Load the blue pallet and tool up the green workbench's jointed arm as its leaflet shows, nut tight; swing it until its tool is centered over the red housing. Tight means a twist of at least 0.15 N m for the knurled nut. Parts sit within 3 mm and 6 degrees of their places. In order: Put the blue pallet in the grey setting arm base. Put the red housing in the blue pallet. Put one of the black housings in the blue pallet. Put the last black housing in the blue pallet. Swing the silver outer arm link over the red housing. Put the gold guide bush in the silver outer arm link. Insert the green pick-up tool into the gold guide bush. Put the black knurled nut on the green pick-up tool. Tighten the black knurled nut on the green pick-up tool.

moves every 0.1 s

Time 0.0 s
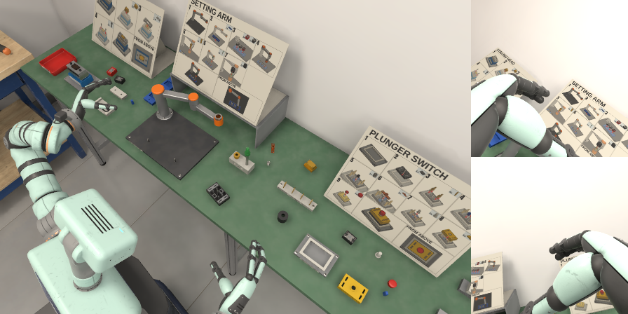C558 R498675302482531593587460530080t513490603i518589604m503590605e510732220 L411678418593512534533509406080t513510603i518411604m503411605e327720409

R499499499 L499499499
R498497499 L498496499
R497491498e497493496 L497491498e497492497
R497485497501500499500e494487493 L497485497501500499500e494485495
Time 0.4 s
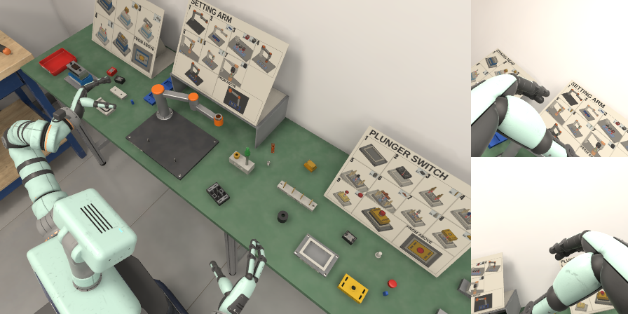C558 R498673302482531593587460530080t513490603i518589604m503590605e509731219 L411677418593512534533509406080t513510603i518411604m503411605e326719408

R497480496e492482491 L496480496e492478493
R497477497e491477491 L496477497e490473491
R498473498e490472490 L498473499e490468489
R499473499e490472491 L499473500e490468489
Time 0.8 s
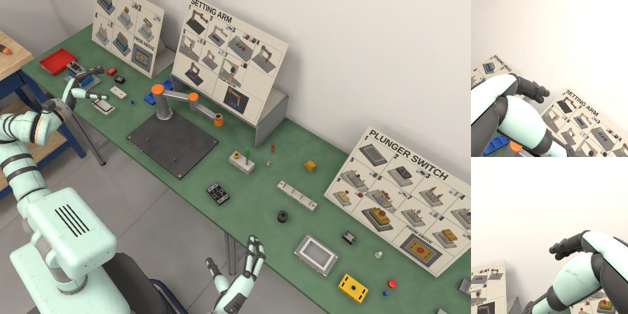C558 R497661300482530594586459530080t513490603i518589604m503590605e505720215 L410665417593511534533510406080t513510603i518411604m503411605e322707404

R500477500e492475492 L499477500e491471490
R500479500e493478493 L499480500e491473491
R499479500e493478493 L499479499e492472491
R499479499e493477493 L499478499e492471490
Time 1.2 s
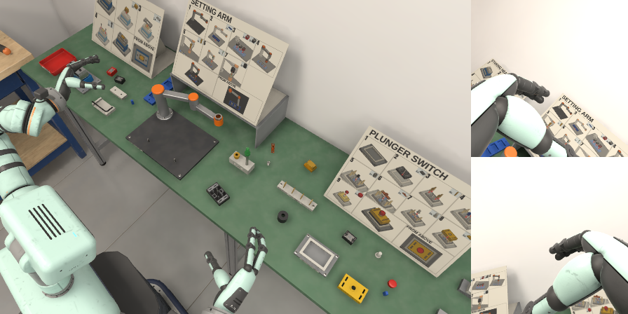C558 R497652301482530594586459530080t513490603i518589604m503590605e502709211 L410655417593511534533510406080t513510603i518411604m503411605e318694400

R499480499e493478493 L499480499e492473491
R500479499e493477494 L499480499e492472491
R500478500e494476494 L499478500e492469489
R500479500e493476494 L499478500e492468488
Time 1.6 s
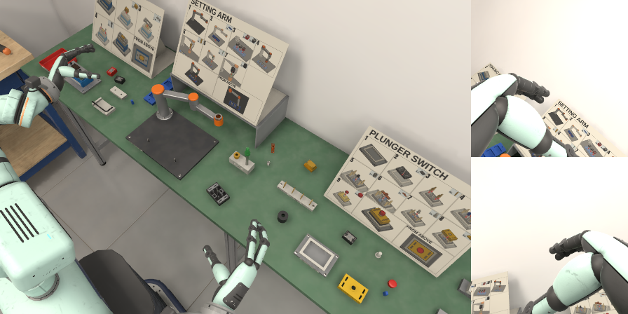C558 R497643301482530594586459530080t513490603i518589604m503590605e499699208 L410646417593511534533510406080t513510603i518411604m503411605e314681395

R500480500e493477494 L500480500e492469488
R500480500e494477494 L500480500e493469488
R500479500e494476494 L500480500e493468487
R500480500e494477495 L499481500e493469488
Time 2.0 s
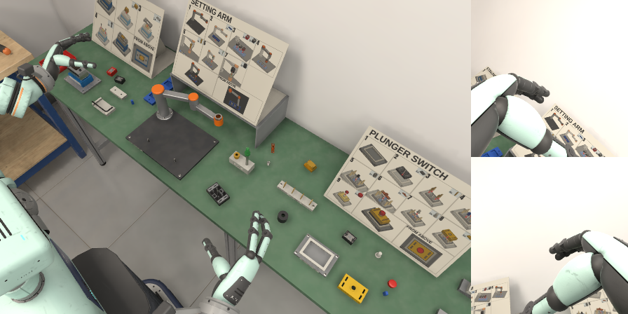C558 R498634301482530594586459530080t513490603i518589604m503590605e496689206 L410638417593511534533510406080t513510603i518411604m503411605e311667390

R500480500e494476494 L499479500e493467486
R499480500e494476494 L500479500e494466486
R500482500e495477495 L500482500e495468487
R500485500499500500500e496481495 L500486500e496471490
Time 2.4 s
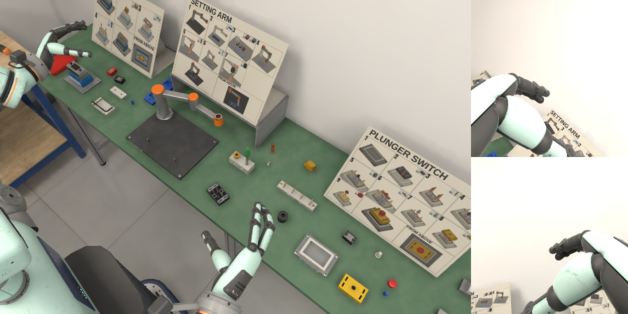C558 R498627301482530594586459530080t513490603i518589604m503590605e493678203 L411630418593511534533510406080t513510603i518411604m503411605e308653384

R500490500e497487496 L500491500499500501500e497479493
R500495500e498494497 Le499489495
hold
hold
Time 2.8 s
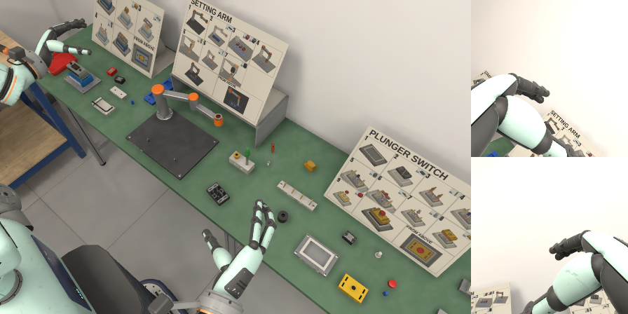C558 R498626302482531593586460530080t513490603i518589604m503590605e492675202 L411629418593512534533509406080t513510603i518411604m503411605e308647382

L499497500
hold
hold
L499499499499501500500
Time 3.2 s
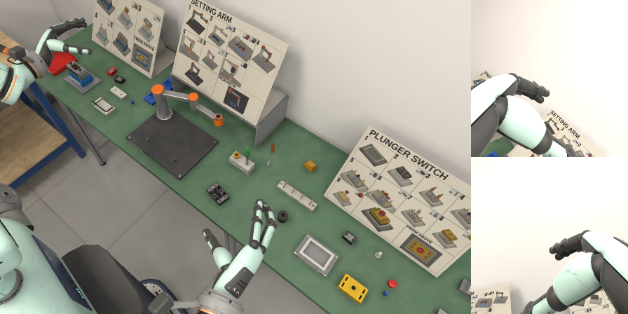C558 R498626302482531593586460530080t513490603i518589604m503590605e492675202 L411629418593512534533509406080t513510603i518411604m503411605e308647382

L501503499497502499500
L504508500494504499500
L507514500491508499500e499508506
L510518498487511498500e499511508
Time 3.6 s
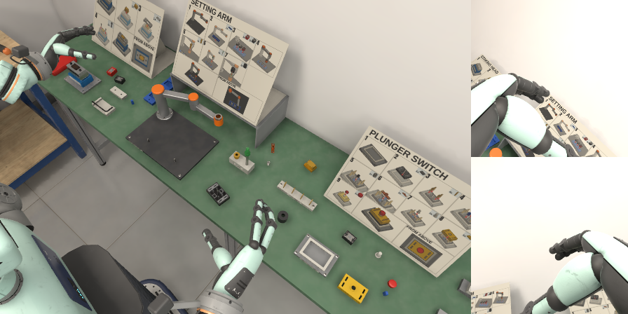C558 R498625302482531593586460530080t513490603i518589604m503590605e492675202 L414635418596514524524498403080t513510603i518411604m503410605e308649384

L513521495483513497500e501515512
L516524492480516495500e502519514
L519525487477519493500
L521523482474521491500
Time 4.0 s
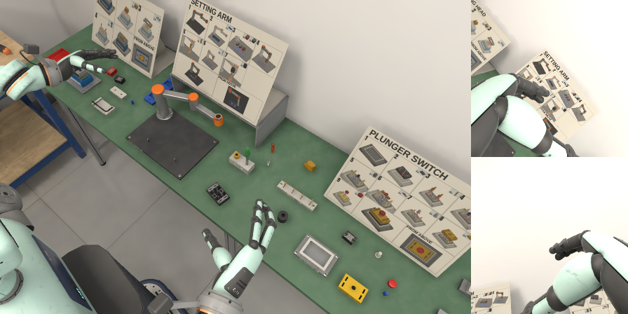C558 R498625302482531593586460530080t513490603i518589604m503590605e492675202 L422646412600508495498465406080t513510603i518411604m503410605e308657389

L523519478471523488500e508526519
L524513473468524485500e511530521
L523506471465525482500e514533521
L521499473461524479500e516535520
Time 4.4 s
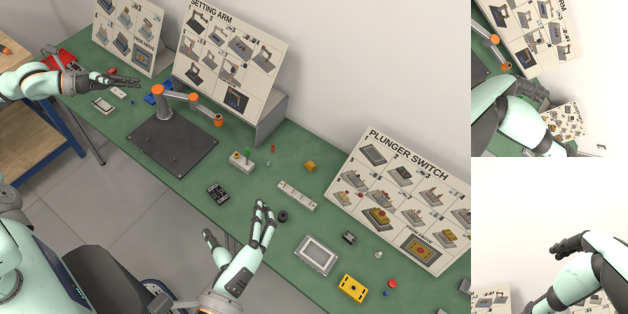C558 R498625302482531593586460530080t513490603i518589604m503590605e492675202 L432650400590473464457431442080t513510603i518411604m503410605e313669398

L519492478458522477500e522534519
L519487485454519476500e525535519
L519487494451516477500e530536517
R499499499 L521493504448513479500e535538515
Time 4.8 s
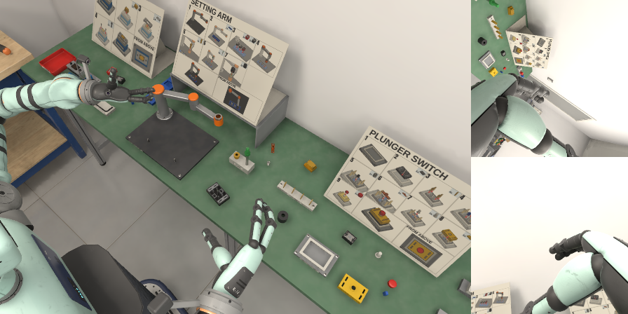C558 R498625302482531593586460530080t513490603i518589604m503590605e492675202 L440644396563425482425435509080t513510603i518411604m503410605e324684406

L526502513445509483500
L533517518443505490500e544535509
L540533517443503497500e544530506
L546550512443501505500e547527502
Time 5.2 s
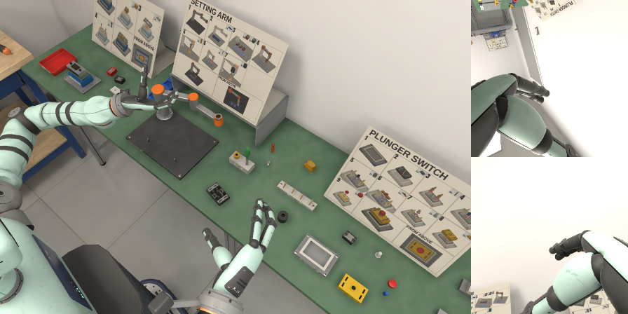C558 R498626302482531593587460530080t513490603i518589604m503590605e492675202 L456655406555429545421474555080t513510603i518411604m503410605e342699410

L548562505444499513500e547524499
L545570498446499519500e546519495
L539573493447498522500e542515493
L530570491446496523500e538510492
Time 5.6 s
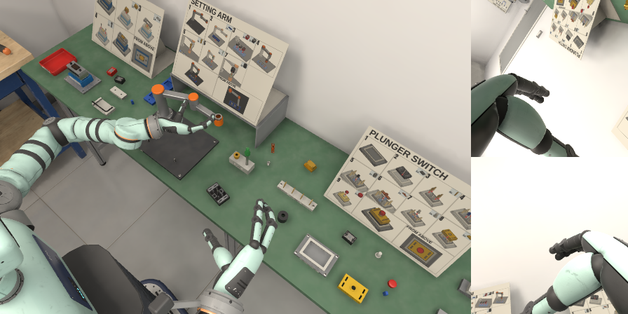C558 R499625302482531593586460530080t513490603i518589604m503590605e492675202 L475688407562500578422502562080t513510603i518411604m503410605e361709408

L520563490445495523500e533508492
L512555487445494522500e529506492
L506546483446493521500e526505491
L501536478448493520500e524504491
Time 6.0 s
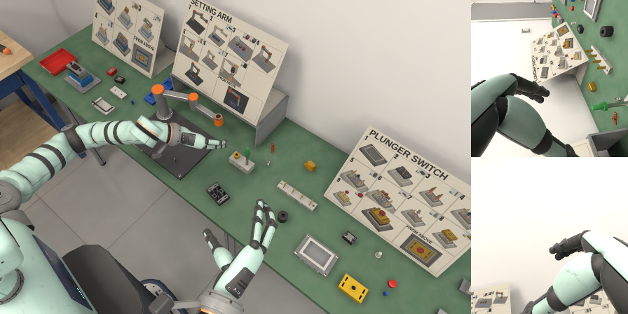C558 R499625302482531593586460530080t513490603i518589604m503590605e492675202 L480714400543575551412520543080t513510603i518411604m503410605e374712404

L498527472451494520500e522504491
L495518468454496520500e521504491
L493510466458498519500e519503490
L492503465462500518500e517502491
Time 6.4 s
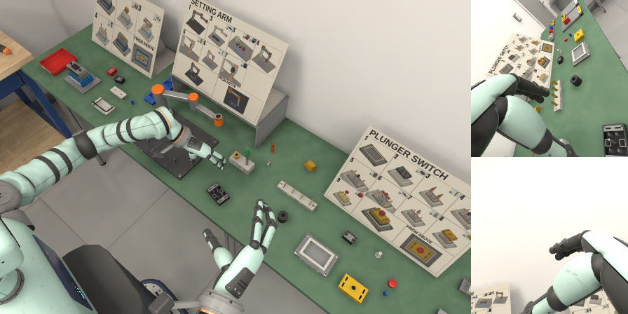C558 R499625302482531593586460530080t513490603i518589604m503590605e492675202 L477723384514599492404515525080t513510603i518411604m503410605e383714399

L492497467467502516500e516502491
L492493471470503515500e515503491
L492490475474504513500e513502492
L492489479478504511500e511501493
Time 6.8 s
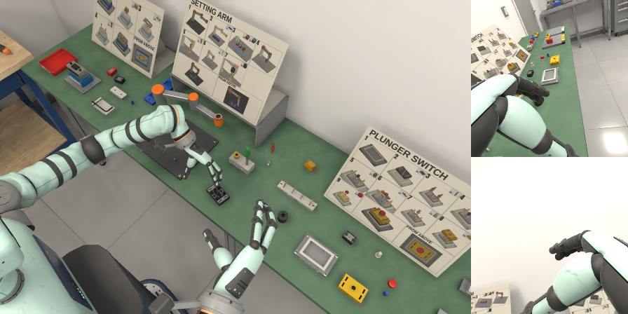C558 R499626302482531593586460530080t513490603i518589604m503590605e492675202 L473720370491587451403505526080t513510603i518411604m503410605e389715396

L492489483482504509500e509501494
L493490487486503507500e507501495
L495492491490503505500e506500496
L496493494493502503500e505500497
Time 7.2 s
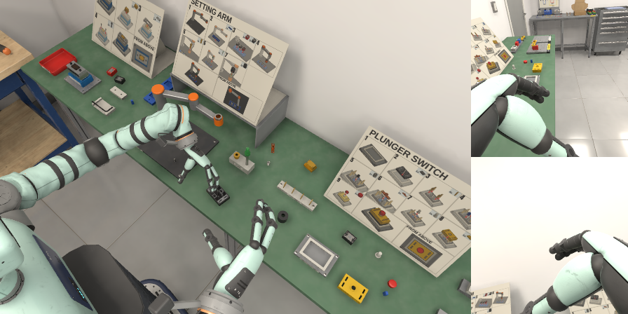C558 R499625302482531593586460530080t513490603i518589604m503590605e492675202 L471716364481575436404500530080t513510603i518411604m503410605e392716394

L497496497496501502500
hold
hold
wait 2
L497497500
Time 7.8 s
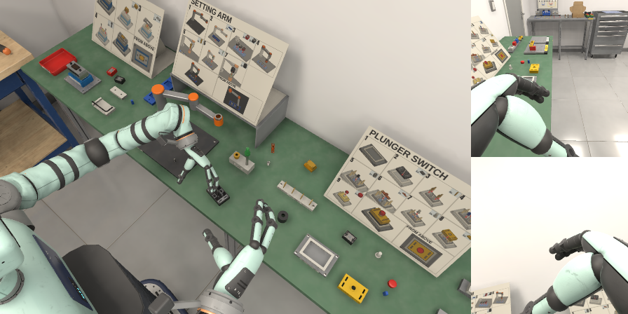C558 R499626302482531593586460530080t513490603i518589604m503590605e492675202 L471715364479573435405500530080t513510603i518411604m503410605e392716393

hold
hold
hold
R498498500500500501500
R496499501501498503500
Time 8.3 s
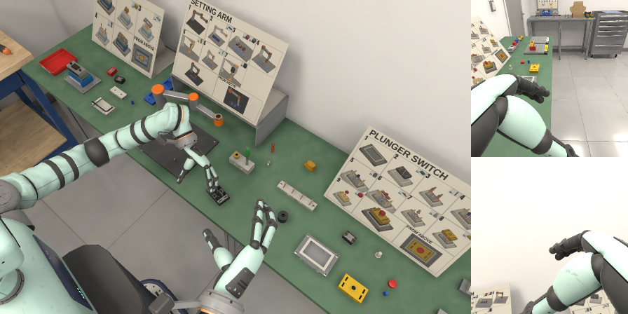C558 R499625302482531593587460530080t513490603i518589604m503590605e492675202 L470715364479573435405500530080t513510603i518411604m503410605e392716394

R493499503502495507500
R490499506504492512500e502501503
R487499508505489517500e502501503
R484498508506486522500e502501503
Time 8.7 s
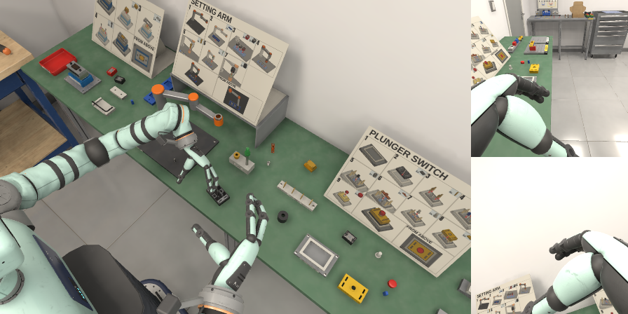C558 R494625304463519591589477541080t513490603i518589604m503590605e493676203 L470715364479573435405500530080t513510603i518411604m503410605e392716394

R483496508507484528500e504503505
R482493508507482533500e506505507
R482490508507479539500e507505509
R485486507507478544500e507505509
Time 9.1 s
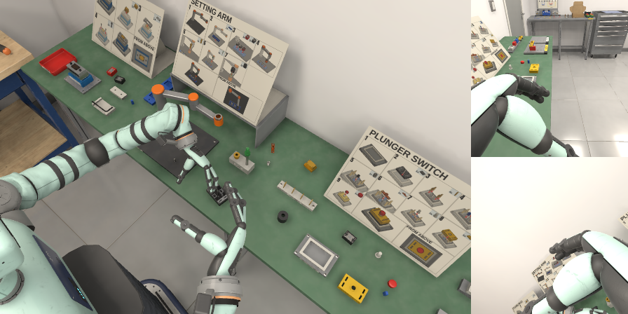C558 R486621308438481576574517564080t513490603i518589604m503590605e495677206 L470715364479573435405500530080t513510603i518411604m503410605e392716394

R489482505507477549500e507505510 L498498500
R495480504506475554500e508507512
R503478505505474559500e509505514 Le500500499
R511479508503474563500e509504515 Le500499499
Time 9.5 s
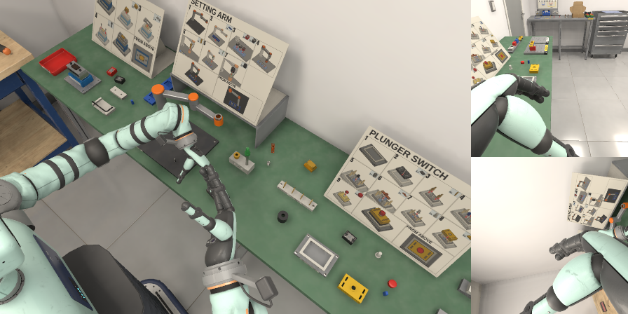C558 R486612309450432553523549584080t513490603i518589604m503590605e498678211 L470715364479573435405500530080t513510603i518411604m503410605e392716394

R521485512500474566500e510505516
R529491516498474569500e510505518
R534500522495474571500e509503518
R536511529493474572500e508500517
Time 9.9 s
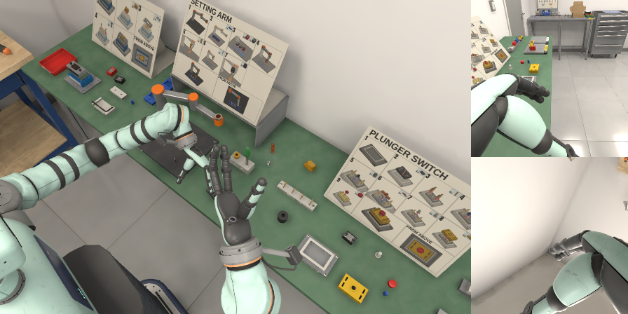C558 R503609318527418550434522572080t513490603i518589604m503590605e502680218 L470715364479573435405500530080t513510603i518411604m503410605e392716394

R534521534492475573500
R529533538489477573500
R523544540487479572500e506496519
R514551540485482571500e506497520
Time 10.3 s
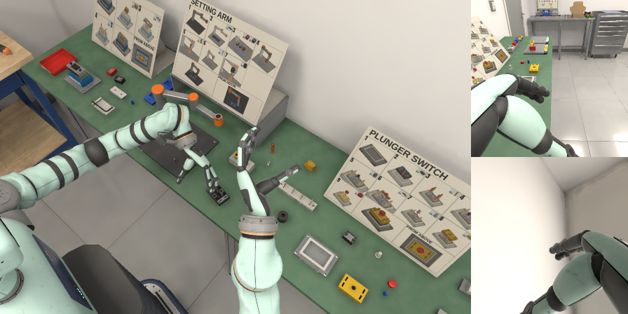C558 R517627335564486576430447548080t513490603i518589604m503590605e505679226 L470715364479573435405500530080t513510603i518411604m503410605e392716393

R503556539483484569500e505495518
R492558534481487565500e504493517
R483557527479490561500
R476555521478492558500
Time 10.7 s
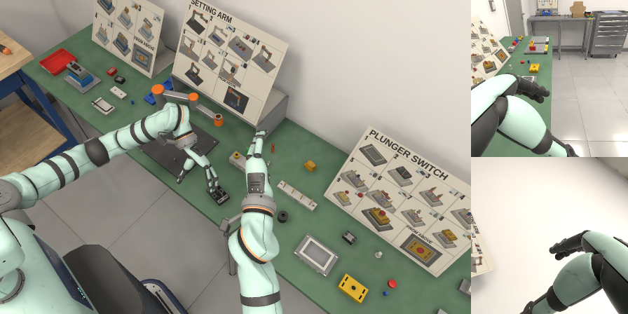C558 R513656350526557578491421561080t513490603i518589604m503590605e507678233 L470715364479573435405500530080t513510603i518411604m503410605e392716394

R471549515478495553500
R469544510478497547500e502494515
R468537506478498542500e501492514 Le501500499
R469530502479499537500e501493514
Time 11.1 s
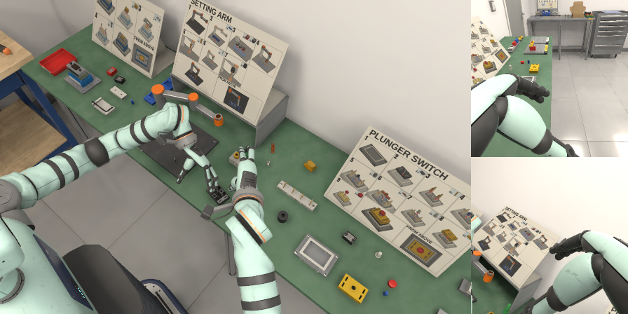C558 R498676353473579555534455582080t513490603i518589604m503590605e508675239 L470715364479573435405500530080t513510603i518411604m503410605e392716394

R472524499481499531500e501495512
R475519497483500526500
R479514496485500521500
R483509496488500515500
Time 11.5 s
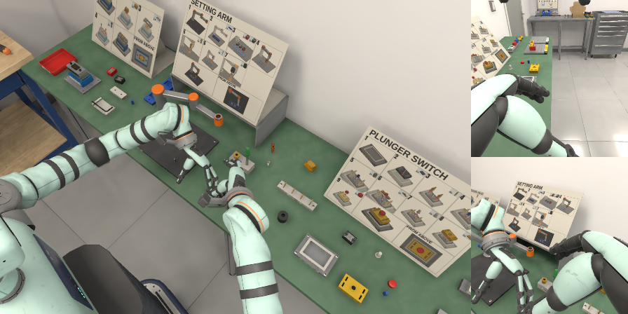C558 R488684352444575536545491589080t513490603i518589604m503590605e508673243 L470715364479573435405500530080t513510603i518411604m503410605e392716394

R488506497492500510500
R493502498495500506500
hold
hold
R498499500
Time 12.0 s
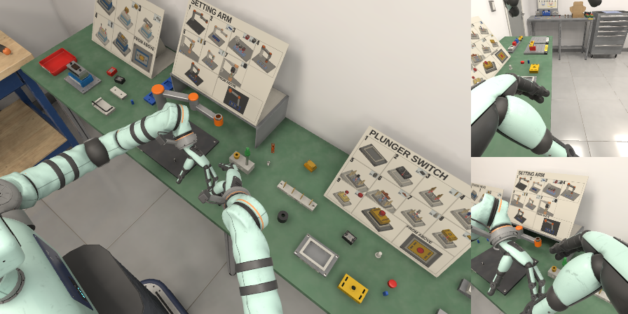C558 R485685351438572531545500589080t513490603i518589604m503590605e508672244 L470715364479573435405500530080t513510603i518411604m503410605e392716394

hold
hold
R499498499 B501503500
B503509501
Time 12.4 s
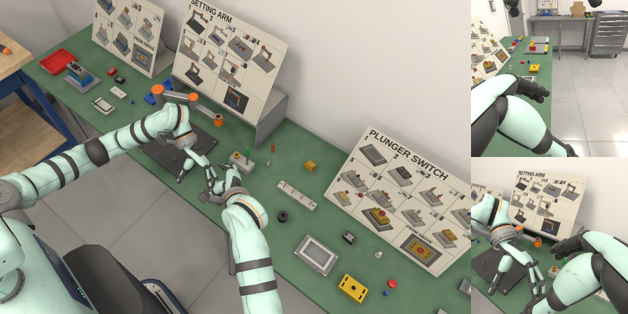C558 R485685351438572531545500589080t513490603i518589604m503590605e508673245 L470715364479573435405500530080t513510603i518411604m503410605e392716394

B506516503
B508523504
B510529504
B513536505
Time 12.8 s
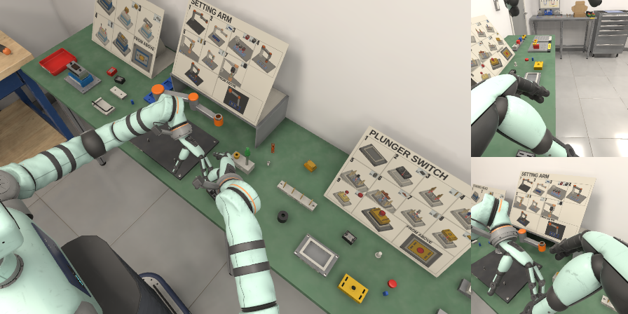C558 R482685359438572531544500590080t513490603i518589604m503590605e505672256 L466715372480573435404500529080t513510603i518411604m503410605e386716403

B515542506
B516547507
B517551507
B519556508
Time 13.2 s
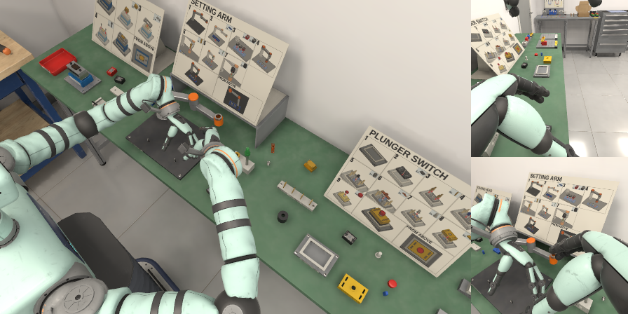C558 R471685383437572529542500591080t513490603i518589604m503590605e497672278 L455715396481573434404500527080t513510603i518411604m503410605e376716423

B521560509
B522563509
B522565509
B523566509
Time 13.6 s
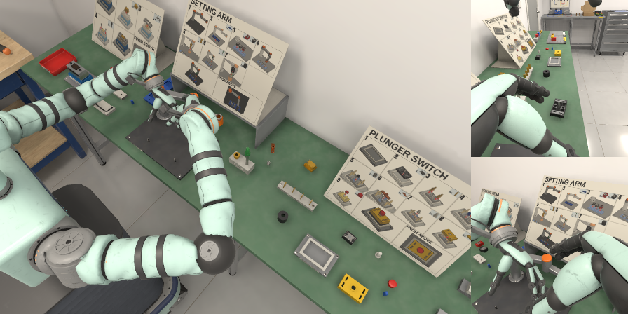C558 R456685412437572528540500592080t513490603i518589604m503590605e485673307 L440715424483573434403500524080t513510603i518411604m503410605e360716449

B523567510
B523567510
B523566510
B522565509
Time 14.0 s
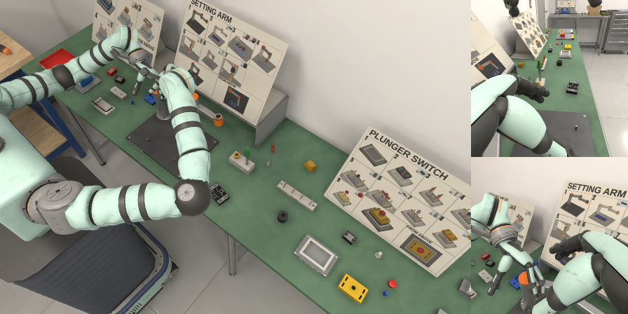C558 R440685443436572526537500593080t513490603i518589604m503590605e472672338 L423715454485573433402500522080t513510603i518411604m503410605e343716477

B522563509
B521560509
B519556508
B518552507
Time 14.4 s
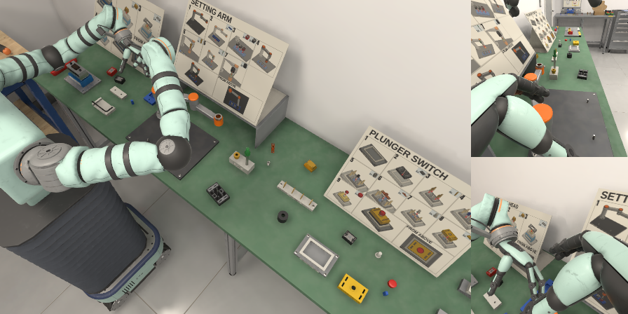C558 R424685470435572524535500594080t513490603i518589604m503590605e459672366 L407715482487573433402500519080t513510603i518411604m503410605e326716501

B517547507
B514542506
B512536505
B511530504
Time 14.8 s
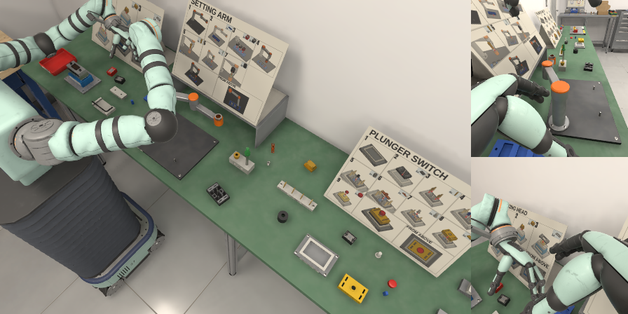C558 R412685489435572523533500594080t513490603i518589604m503590605e449672386 L395715500488573432401500517080t513510603i518411604m503410605e314716519

B508524504
B506517503
B504510501
hold
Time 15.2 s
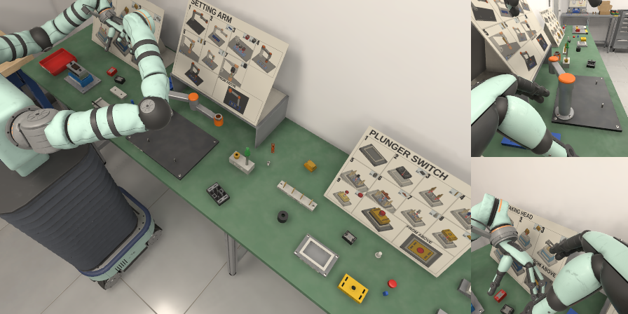C558 R407685497435572522532500595080t513490603i518589604m503590605e445672394 L390715508489573432401500516080t513510603i518411604m503410605e309716526

hold
hold
hold
R498499501
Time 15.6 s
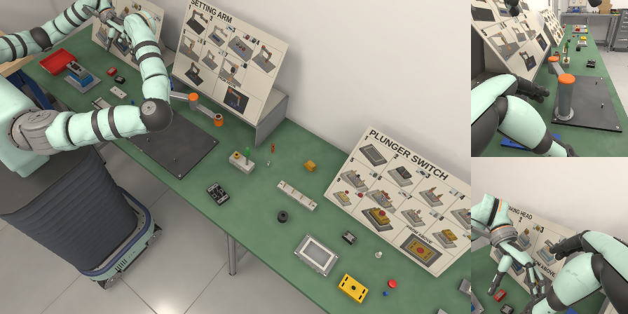C558 R408685496435572522532500595080t513490603i518589604m503590605e445672394 L391715507489573433401500516080t513510603i518411604m503410605e309716526

hold
hold
hold
hold
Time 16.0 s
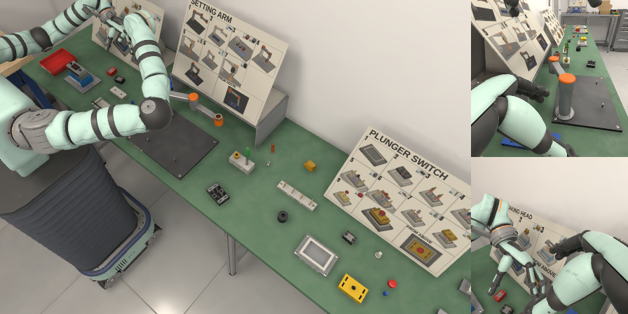C558 R408685497435572522532500595080t513490603i518589604m503590605e445673395 L391715508489573433401500516080t513510603i518411604m503410605e309716526

L502504498504502498500t500497501i500503501m500504500
L506511498509504496500t500491501i500509501m500510500
L510517498514506494500t500495501i500503501m500502500
L513521498518508492500t500480503i500512502m500507500
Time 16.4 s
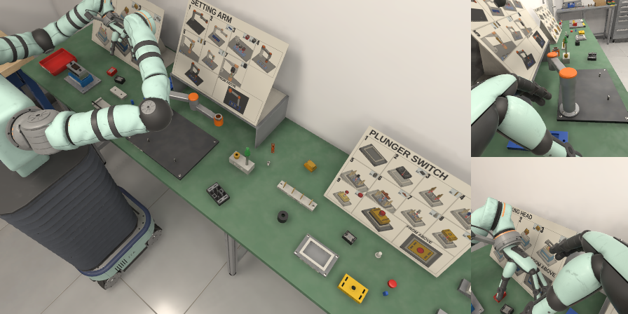C558 R408685497435572522532500595080t513490603i518589604m503590605e445673394 L394720507489581443403503522074t513504605i518417606m503417605e312717524

L515525497521510490500t500497500i500503500m500503500
L515527496522510490500t500489501i500507501m500505500
L515528497523510490500t501477498i499514500m500508500
L515528497523510490500t500504499i500498499m500501500
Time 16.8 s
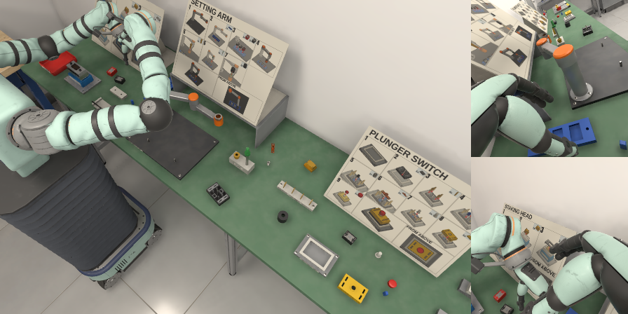C558 R408685497435572522532500595080t513490603i518589604m503590605e445673394 L401733507496596473408507539054t513491606i517425607m503422605e317722519

L515528497523510490500t500495500i500504500m500504500
L515528497523510489500t500516499i501491499m500497500
L514528497521509490500i500495499e500511491
L513525496520508491500m500497500e498506497
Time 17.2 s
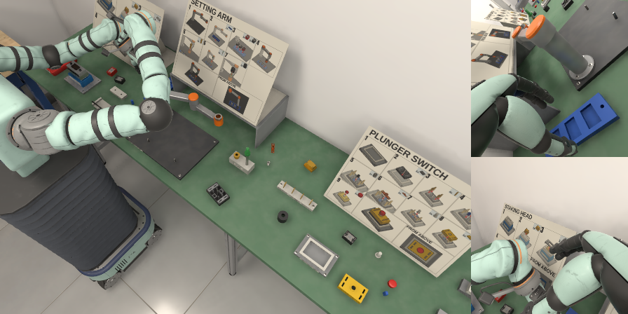C558 R408685497435572522532500595080t513490603i518589604m503590605e445673394 L409746507509599505416505554060t513496605i518423606m503422605e318727513

L510521498517507492500t500505499e497503500
L507517498513506493500e498504498
L505512499509505495500
L503507499506503497500
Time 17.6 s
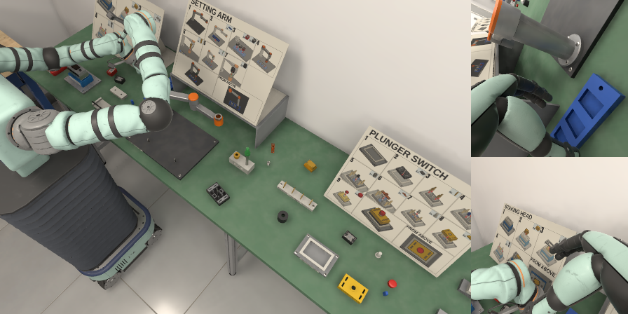C558 R408685497435572522532500595080t513490603i518589604m503590605e445672394 L414755507520595524422501563067t513501605i517421605m503421605e317729512

hold
L499499499501500499500
L498499500
hold
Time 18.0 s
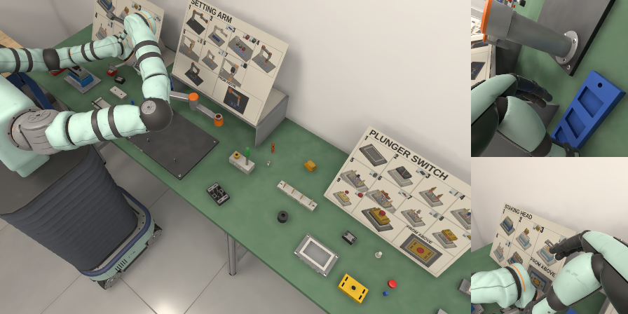C558 R408685497435572522532500595080t513490603i518589604m503590605e445673394 L414756507522594527423500563067t513501604i517421605m503421605e317730512

L499500500
L503506499e505496501
L508514499e506494501
L509517500499501500500
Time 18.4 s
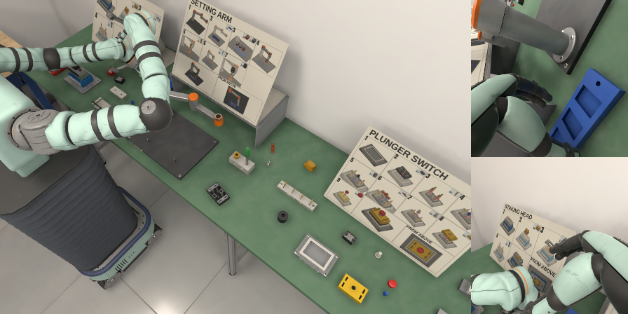C558 R408685497435572522532500595080t513490603i518589604m503590605e445673395 L416759507522594527423500563067t513501604i517421605m503421605e318728512

L507516500
L505514501500500500500
L503512502
L501510502
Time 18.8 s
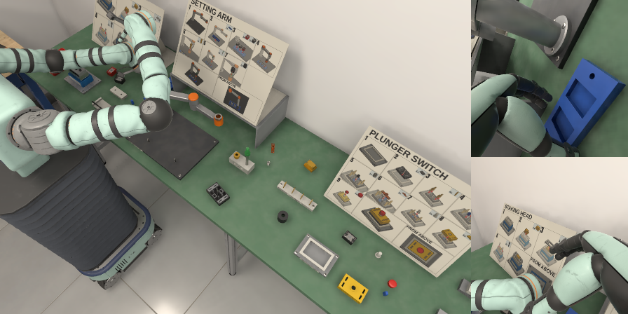C558 R408685497435572522532500595080t513490603i518589604m503590605e445673395 L419766508521594526423500564067t513501604i517421605m503421605e321729509

L500509502
hold
hold
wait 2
Ri499500500m500494500 Li501500500
